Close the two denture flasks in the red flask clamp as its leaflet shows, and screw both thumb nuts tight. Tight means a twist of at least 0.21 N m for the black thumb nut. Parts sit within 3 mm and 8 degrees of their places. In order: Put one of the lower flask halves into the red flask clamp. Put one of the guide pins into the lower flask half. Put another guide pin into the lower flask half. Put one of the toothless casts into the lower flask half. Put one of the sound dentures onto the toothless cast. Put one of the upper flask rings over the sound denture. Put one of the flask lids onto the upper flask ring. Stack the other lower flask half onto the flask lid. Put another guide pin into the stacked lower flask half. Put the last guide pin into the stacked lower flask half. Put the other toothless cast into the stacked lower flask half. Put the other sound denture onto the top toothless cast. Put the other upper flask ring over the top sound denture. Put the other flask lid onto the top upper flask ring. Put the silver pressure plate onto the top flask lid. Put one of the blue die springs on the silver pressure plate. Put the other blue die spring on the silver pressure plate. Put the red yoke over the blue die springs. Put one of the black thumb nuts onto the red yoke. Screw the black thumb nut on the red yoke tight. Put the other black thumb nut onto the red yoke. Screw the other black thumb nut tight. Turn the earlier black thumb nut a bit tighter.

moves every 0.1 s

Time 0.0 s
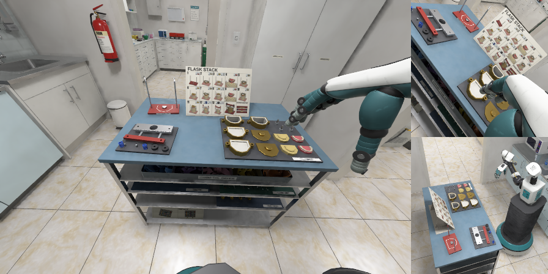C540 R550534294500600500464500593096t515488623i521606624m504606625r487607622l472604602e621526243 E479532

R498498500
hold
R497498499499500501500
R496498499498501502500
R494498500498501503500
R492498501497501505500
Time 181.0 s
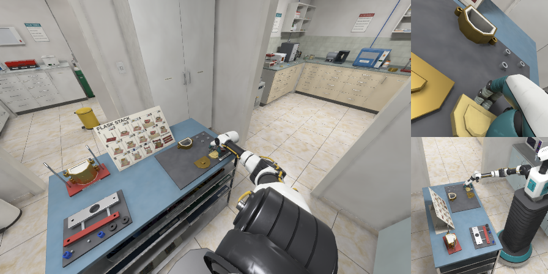C538 R516668418500600500435500576057t515509625i524581626m507581625r490540559l479540554e555602325 E449538

R500497499
R499493499
R499488498r500501499l500501498
R498483497
R492477496500503500500
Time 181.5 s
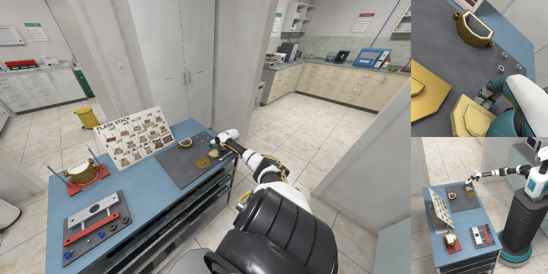C538 R516664418500600500435501576057t515509625i524581626m507581625r490542557l478541551e558600325 E449538

R481471493500509500500t502523497r499501499
R471471489500513500500
R465473487500516500500
R461475486500517501500
R460477486500517501500
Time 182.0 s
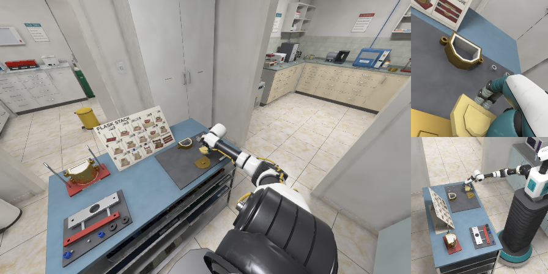C538 R498650412500600500457500590057t515509625i524581626m507581625r490542556l478542551e556603324 E449538

R461477486500518500500
R461478486500518500500
R464479487500516500500
R470483489500513499500
R479488492500509499500
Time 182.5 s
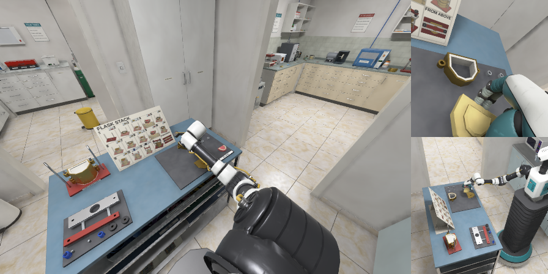C538 R482640407500600500484500599057t516509625i524581626m507581625r490542556l478542551e534615321 E449538

R491494496
hold
R501498499
hold
B500500502
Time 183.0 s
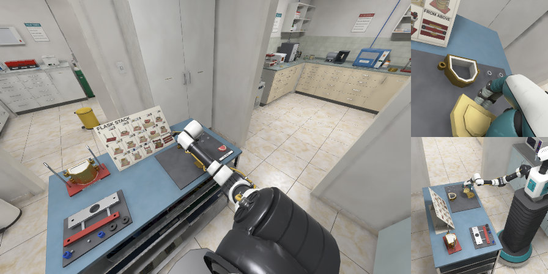C538 R479639406500600500487500599057t516509625i524581626m507581625r490542556l478542551e529616320 E449538

B502500509
B505501520
B509502533
B511502544
B514503554
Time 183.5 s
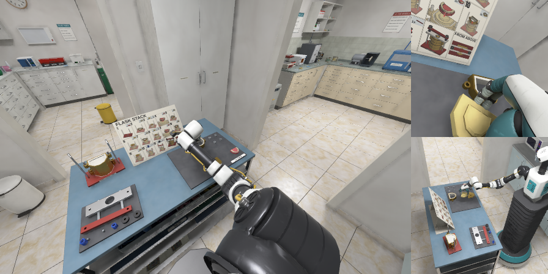C538 R479639406500600500487500599057t516509625i524581626m507581625r490542556l478542551e532616319 E449538

B516504563
B517504569
B518504573
B519504576
B519505577
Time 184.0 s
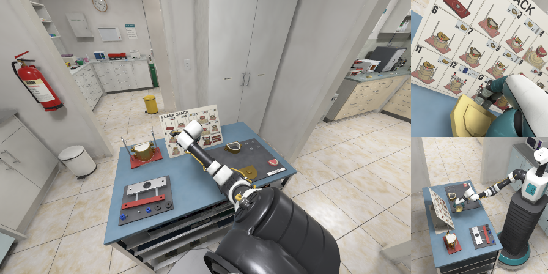C538 R479639406500600500487500599057t516509625i524581626m507581625r490542556l478542551e533616319 E449538

B518505574
B518504571
B516503566
B514503559
B512503548
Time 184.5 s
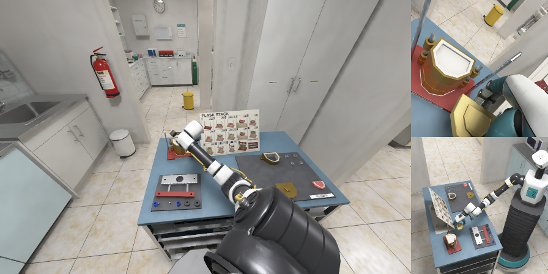C538 R480639406500600500487500599057t516509625i524581626m507581625r490542556l478542551e532616319 E449538

B510502538
B507501526
B503501514
hold
hold
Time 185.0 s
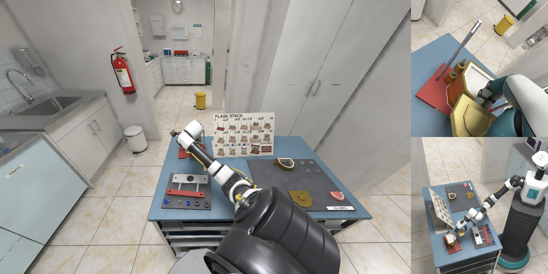C538 R480639406500600500487500599057t516509625i524581626m507581625r490542556l478542551e530616320 E449538

hold
hold
hold
hold
hold
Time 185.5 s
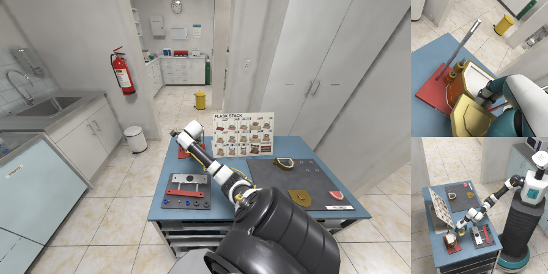C538 R479639406500600500487500599057t516509625i524581626m507581625r490542556l478542551e530616320 E449538

hold
R498499513
R496501528500499500500
R493502539
R492503543501499501500
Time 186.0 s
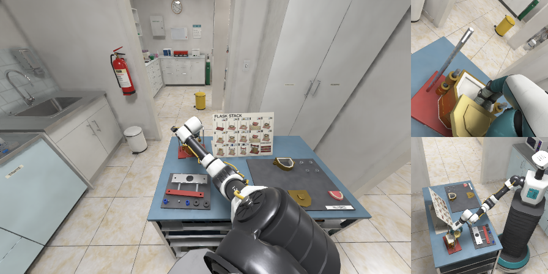C538 R478641417500600499486501599057t516509625i524580626m507581625r490542556l478542551e521612325 E449538

R493502540501499501500
R495500531501499500500
R497498516
hold
hold
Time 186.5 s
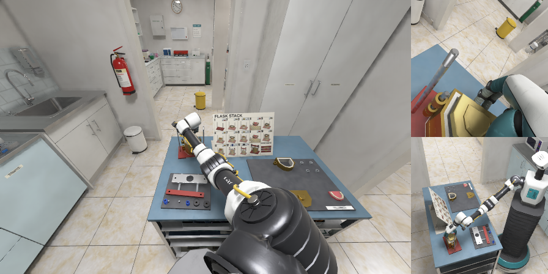C538 R475642430499600499485500599057t516509625i524580626m507581625r490542556l478542551e509602331 E449538

R501497499
hold
hold
R500502499
R500506499
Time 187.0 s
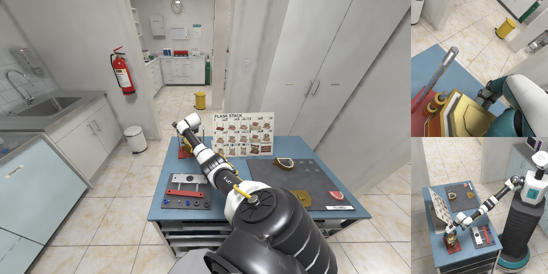C538 R476643431499600500485500599057t516509625i524580626m507581625r490542556l478542551e509602331 E449538

R500508498
R500506498
R501502498
R501500498500499501500
hold
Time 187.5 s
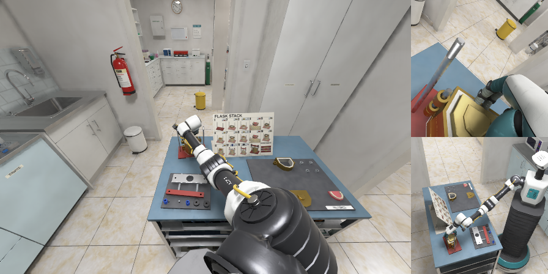C538 R475646431498600500484499599057t516509625i524580626m507580625r490542556l478542551e509602331 E449538

R500500498500500500500
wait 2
Rt501518499i499491499m499492499
Rt500506500i500497500m500497500
Rt500499500i500501500m500501500
Rt500497500i500503500m500503500
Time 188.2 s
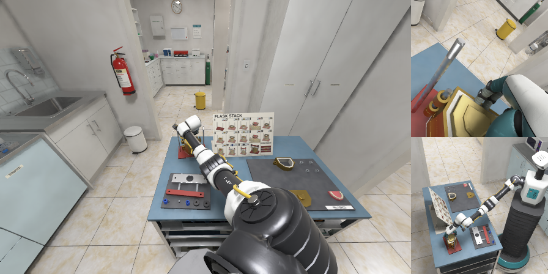C538 R475646431499600500484499599059t516507625i524581626m506580625r490542556l478542551e509602331 E449538

Rt500496500i500505500m500506500
Rt500492500i500512500m500512500r500500503l500499504
R501500498t499492500i500509500m500513500r500499504l500499503
Rm500511500r500500505l501498505
R501497498t499502500m500504500r500498507l501498506
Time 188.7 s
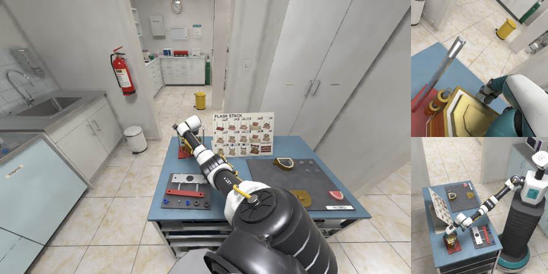C538 R475646431499600500484499599079t515499625i524592626m506593625r490542559l478541554e509602331 E449538

R501484498t500505500i500499500m500495500l501499505
R501471497t500513501i500495500m500490500r500499501l500500501
R506463493500498500500t501519500i499491500m500487499r500500497l501500497
R512464487500495500500t500498499i500501499m500502500r500500501l500500501
R521472480500492500500i500504500
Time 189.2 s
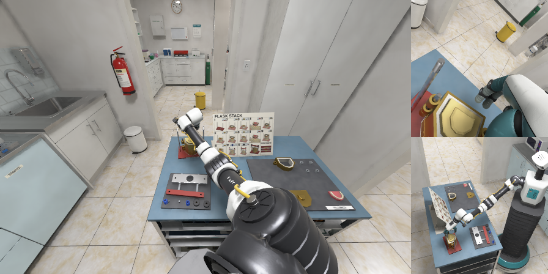C538 R477635429499600500482499598056t516514625i523586626m506584625r490540563l479539557e515603332 E449538

R527483474500490500500r500500502l500500502
R527497474500489500500m500502500r500500501
R524510476500490500500t500498500
R520527478499491500500
R518538480499492500500
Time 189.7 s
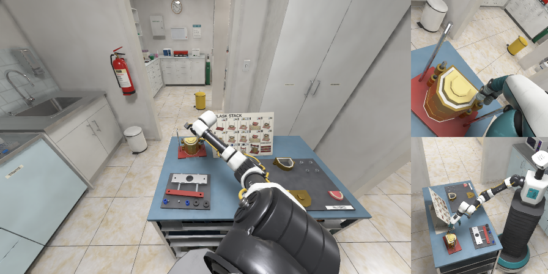C538 R491635416499600501464499593075t515502624i523591626m507592625r490540566l478539559e544605328 E449538

R514537485500494500500
R509529490500496501500
R505516495
R502504498
hold
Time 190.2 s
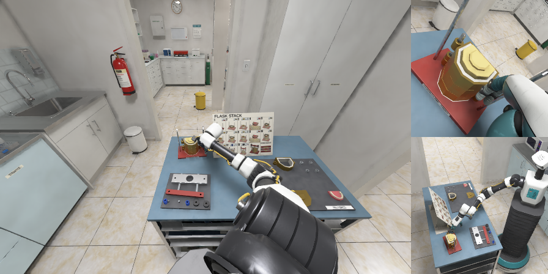C538 R495648412498600501458499591075t515502624i523591626m507592625r490540566l478539559e553606323 E449538

hold
B499499497
B496497489
B492495477
B487492465
B483489454
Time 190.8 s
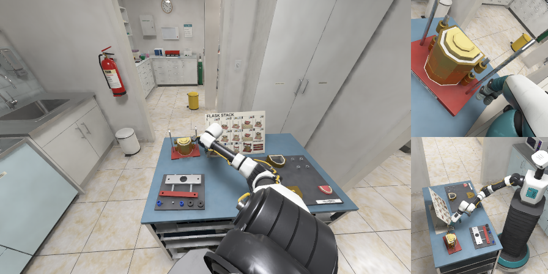C538 R496648412499600500458499591075t515502624i523591626m507592625r490540566l478539559e555606323 E449538

B479487445
B476485437
B474484430
B473484425
B472483424
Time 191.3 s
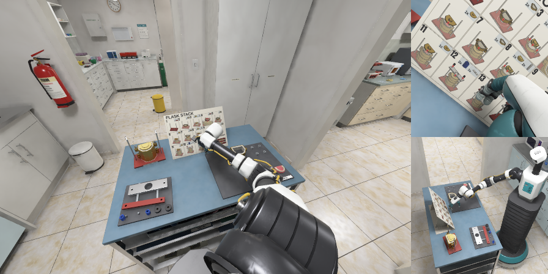C538 R495648412498600500458499591075t515502624i523591626m507592625r490540566l478539559e553606323 E449538

B471483424
B472483425
B474484429
B476485434
B479487443
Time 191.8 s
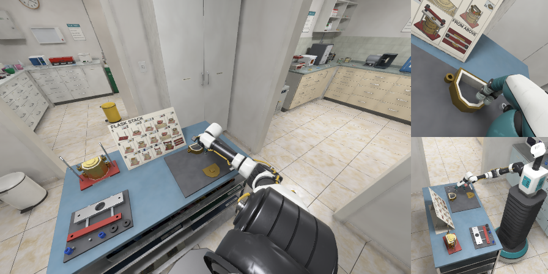C538 R495648412498600500458499591075t515502624i523591626m507592625r490540566l478539559e552606323 E449538

B482489451
B486492463
B490494474
B495497486
R497500500500500499500
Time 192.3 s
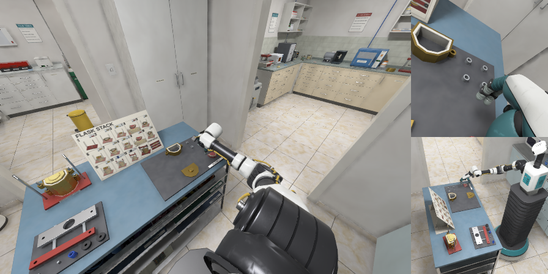C538 R495648412498600501458499591075t515502624i523591626m507592625r490540566l478539559e551606324 E449538

hold
hold
hold
R502498499
hold
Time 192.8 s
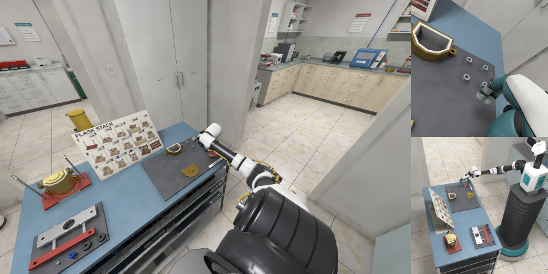C538 R495648412499600501458499591075t515502624i523591626m507592625r490540566l478539559e553606323 E449538

hold
hold
R509503503500495500500
R520509507500490500500
R530514510501487500500
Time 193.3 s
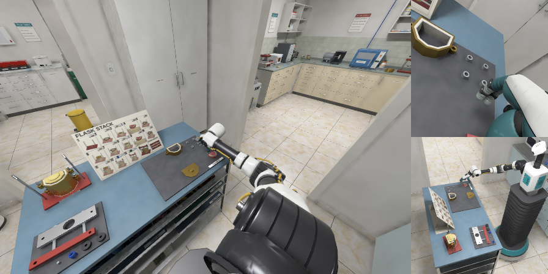C538 R498650413499600501453499588075t515502624i523591626m507592625r490540566l478539559e556603324 E449538

R534515511501485500500
R530513510501486500500
R522508507501489500500
R511503503
R503500500500498500500
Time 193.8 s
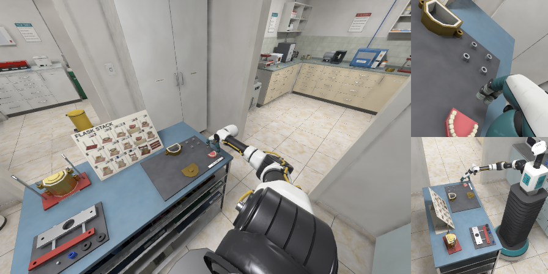C538 R512657418499600502434498575075t515502624i523591626m507592625r490540566l478539559e560597326 E449538

hold
R499498498
R499499498t500506500i500496500m500495500
R499505498
R499512499t500506500m500495500
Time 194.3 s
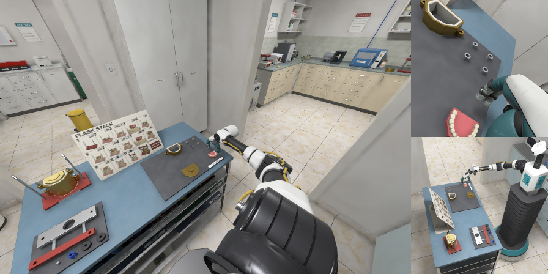C538 R513658419499600501434498575067t515506624i523588626m506588625r490540566l478539559e559598326 E449538

R499516499t500504500i500496500m500496500
R499518499i501500500m500499500
R499519498500500499500t500509500i500497500m500496500r500500498l500500499
R499518498t500503500i500499500m500499500r500501500l501500500
R500510499t500507500i500496500m500496500r500501499l501500499
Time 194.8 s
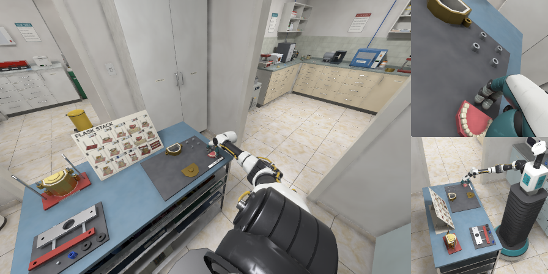C538 R512669419499600501434499575055t515514624i524585626m506583625r490540565l479539559e552604325 E449538

Rt500496500i500499500m500501500r500500501l500500501
Rt499495500m500501500l500500501
R500501498
Rt499503500i500495500m500495500
Rm500495500
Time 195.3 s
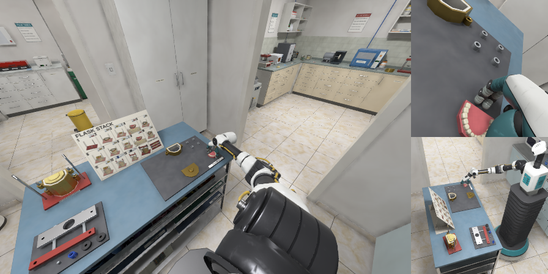C538 R512669419499600501434499575055t515512624i524582626m506583625r490540566l479539560e551604326 E449538

Rt500504500m500495500
Rt500504500i500495500m500495500
Rt500504500i500495500m500495500
Ri500494500m500495500
Rt499501500i500499500m500499500
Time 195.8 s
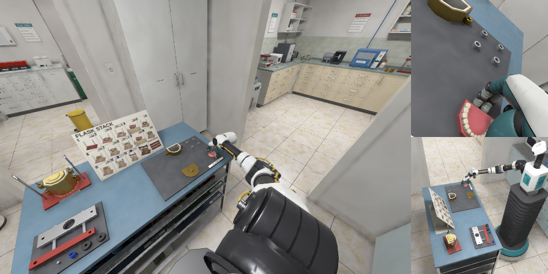C538 R513669419499600501434499575047t516514624i524576626m506576625r490540566l479539560e551604326 E449538

Rt500508499i500497499m500498499r500500499l500500499
Rt500515498i499494498m500495498r500500497l501500497
Rt501519497i499492498m500492498
Rr500500497l501501497
Rt501519497i499492499r500500497l501500497
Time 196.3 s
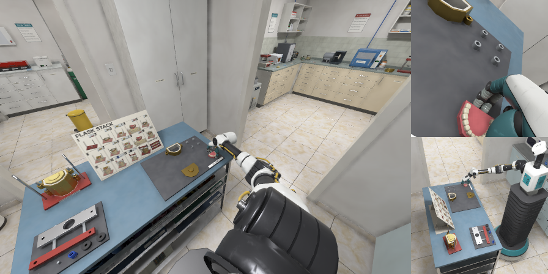C538 R513669419500600501434499575045t516515624i523574625m507575625r490540563l479539557e551604326 E449538

Rm499492498l500500498
Rr500500497l500500498
Ri500492499l500500498
Rr500501497l500501498
R499500499
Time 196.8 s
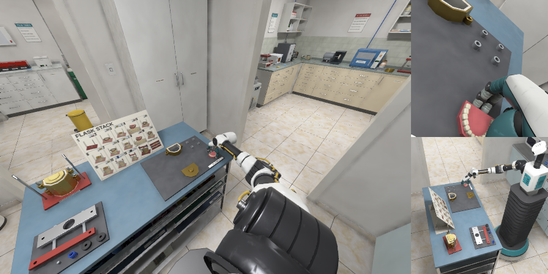C538 R513669419500600501434499575044t516515624i524574625m506574625r490540558l479540553e551604326 E449538

R499496499
R499492498t500519497r500501498l500501499
R497484498501501501500
R493477497500503500500
R482471493500507500500m500492498r499502499l500501499
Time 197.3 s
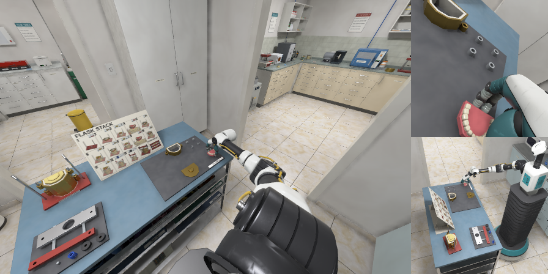C538 R510663418499600501436499577044t515515624i524574625m506575625r490542556l478541551e555602325 E449538

R470468490500512500500
R461470487500515500500
R456472487500517500500
R454473487500518500500
R454473487500518500500
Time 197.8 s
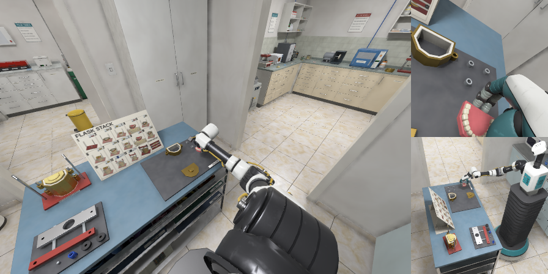C538 R491649413499600501459498591044t515515624i524574625m506575625r490543556l478542551e546610323 E449538

R454474486500518500500
R457475487500517500500
R463478488500514499500t502518497
R472484491500511499500
R485491495
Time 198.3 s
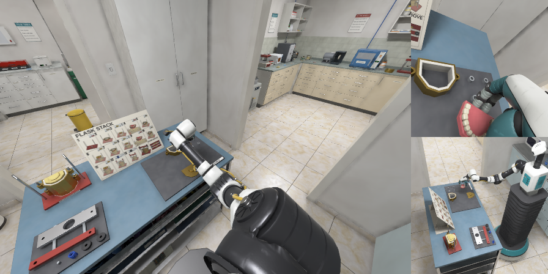C538 R470637407500600502487498599044t515515624i524574625m506575625r490543556l478542551e519616320 E449538

hold
R501498498500500500500
hold
hold
B502501506
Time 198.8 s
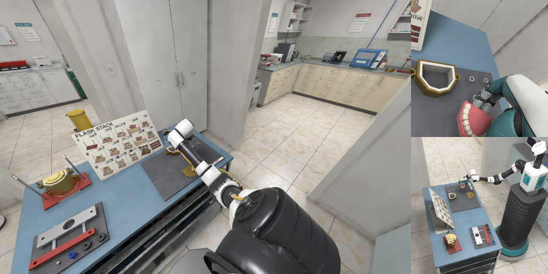C538 R470637406500600501488499599044t515515624i524574625m506575625r490543556l478542551e517616320 E449538

B505503517
B509506530
B513508542
Rt503518497i499492499 B516510552
B518512560
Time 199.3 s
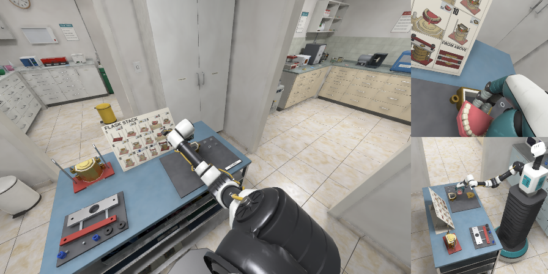C538 R469637406500600501488499599044t516515624i524574625m506575625r490543556l478542551e520617319 E449538

B519514567
R500498499 B521515572
B522516576
B522516577
B522515575
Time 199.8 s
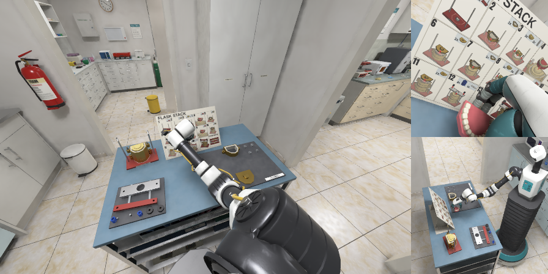C538 R470637406500600501488499599044t517516624i524574626m506575625r490543556l478542551e521616318 E449538

B521514572
Rt500518497 B519513566
B517512559
B514510550
B512508540
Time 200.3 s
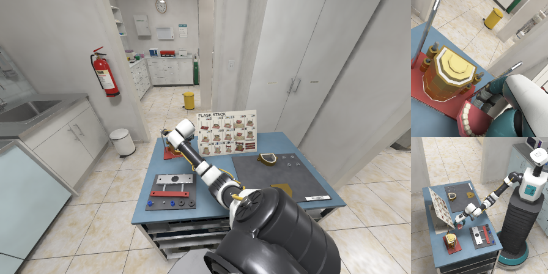C538 R470637406500600501488499599044t516516624i524574626m506575625r490543556l478542551e521616319 E449538

B509505528
B505503515
hold
hold
hold
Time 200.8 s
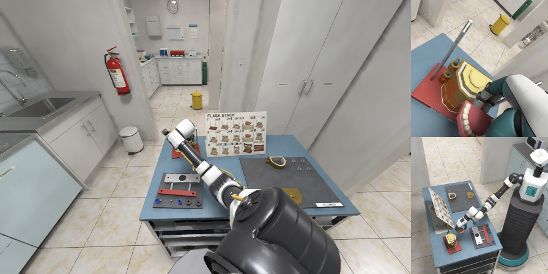C538 R470637406500600501488499599044t516516624i524574626m506575625r490543556l478542551e518616320 E449538

hold
hold
R495500513
R491501529500499500500
R489501537
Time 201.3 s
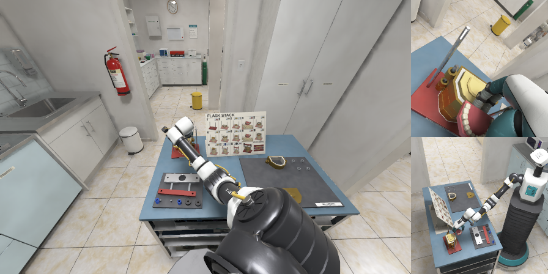C538 R467638415500600501487499599044t516516624i524574626m506575625r490543556l478542551e513613323 E449538

R488501539500499500500
R489500537501499500500
R491499532
R494499521501499500500
R498498508
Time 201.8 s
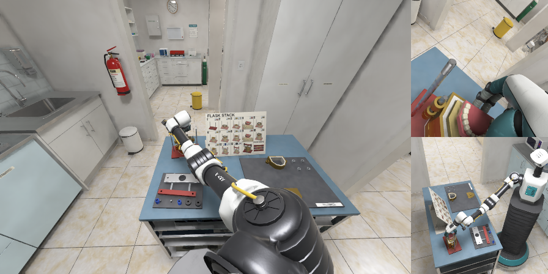C538 R463639431500600500485500599044t516516624i524574626m506575625r490543556l478542551e497595332 E449538

hold
hold
hold
R501503498501500501500
R502508498501501501500
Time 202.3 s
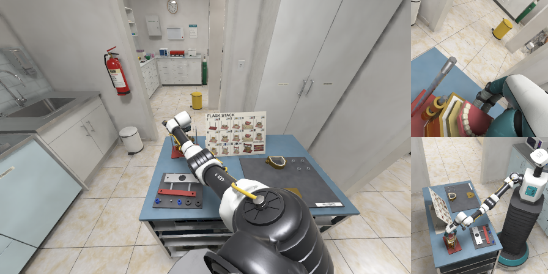C538 R463641431499600502485498599044t516516624i524574626m506575625r490543556l478542551e497595332 E449538

R502509498
R501507498
R500504498
hold
hold
